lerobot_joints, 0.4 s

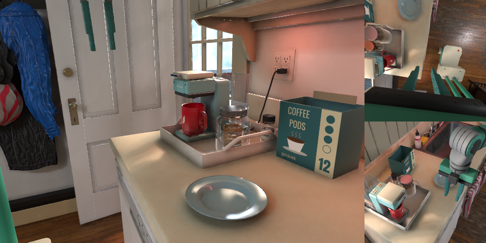R joints -49 108 -65 107 -67 106 -17, -44 481 332, 0 4 -100, 1 -100 -4, 40. Camera 700 381 318, -88 39 -27, 41 91 -3
{"j1.pos": -49.5, "j2.pos": 108.1, "j3.pos": -65.4, "j4.pos": 106.7, "j5.pos": -66.8, "j6.pos": 105.9, "j7.pos": -17.0, "grip.pos": 31}

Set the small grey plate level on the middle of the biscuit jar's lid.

{"j1.pos": -36.0, "j2.pos": 104.2, "j3.pos": -67.4, "j4.pos": 118.4, "j5.pos": -74.8, "j6.pos": 97.9, "j7.pos": -22.9, "grip.pos": 22}
